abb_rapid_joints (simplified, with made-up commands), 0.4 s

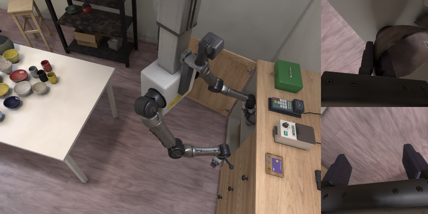R joints 29 -5 -48 64 18 -88 45, 476 46 601, 0 0 -100, 0 -100 0, 94. L joints 12 31 14 54 40 -65 44, 450 586 560, 29 -7 -96, 93 -21 30, 9. Torso joints 272. Base. Camera 482 -695 2057, -34 46 -82, 74 67 6
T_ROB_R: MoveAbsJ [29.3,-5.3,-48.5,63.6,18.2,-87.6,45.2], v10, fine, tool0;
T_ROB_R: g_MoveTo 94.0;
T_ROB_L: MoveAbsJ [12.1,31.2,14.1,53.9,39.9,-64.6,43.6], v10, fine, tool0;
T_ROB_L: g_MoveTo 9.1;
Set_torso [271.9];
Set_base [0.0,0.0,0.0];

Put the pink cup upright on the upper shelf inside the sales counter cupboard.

T_ROB_R: MoveAbsJ [29.4,-5.3,-48.4,63.4,18.2,-87.5,45.1], v10, fine, tool0;
T_ROB_L: MoveAbsJ [16.1,31.5,13.0,48.3,39.6,-63.2,41.6], v60, fine, tool0;
T_ROB_L: g_MoveTo 0.4;
Set_base [-0.1,-0.1,0.0];
